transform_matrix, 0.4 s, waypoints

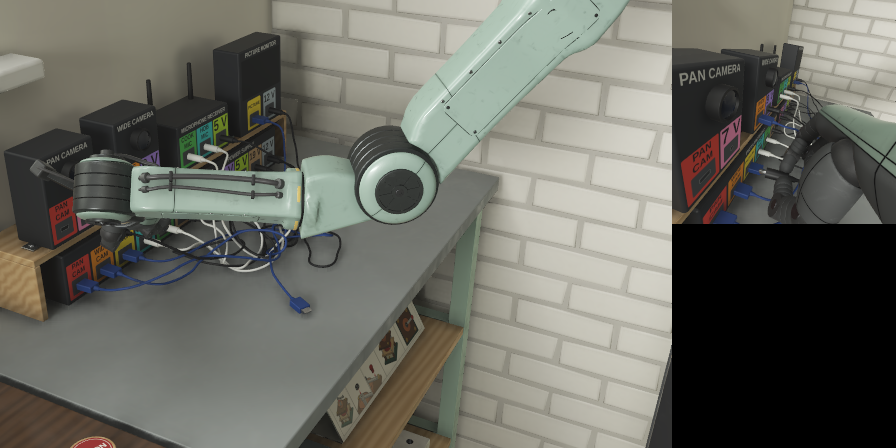R 700 170 122, 46 -18 -87, -2 -98 20, 0, tips 23 42 129, 25 66 131, 8 54 76, -14 52 68. Base. Camera -47 1004 707, 39 -80 -46, -90 -45 2
matrix: 0.888 -0.018 0.460 0.700 0.074 -0.980 -0.183 0.170 0.454 0.196 -0.869 0.122; gripper: 0.000; thumb: 0.023 0.042 0.129; index: 0.025 0.066 0.131; middle: 0.008 0.054 0.076; ring: -0.014 0.052 0.068
base: 0.000 0.000 0.000

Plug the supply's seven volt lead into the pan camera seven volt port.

matrix: 0.896 -0.083 0.436 0.727 0.017 -0.975 -0.220 0.151 0.443 0.204 -0.873 0.126; thumb: 0.024 0.053 0.123; index: 0.027 0.057 0.126; ring: -0.014 0.051 0.068
